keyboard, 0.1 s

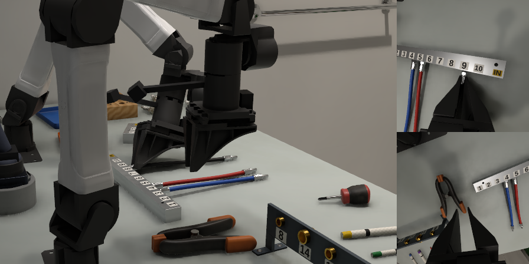R -4 359 984, -2 100 -1, -30 0 95, 21. L -116 456 1239, -18 87 -47, -46 35 82, 10. Camera 1278, 1 30 95, 100 -2 0

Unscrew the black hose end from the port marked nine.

L> d1 s1 i9 j5 x10
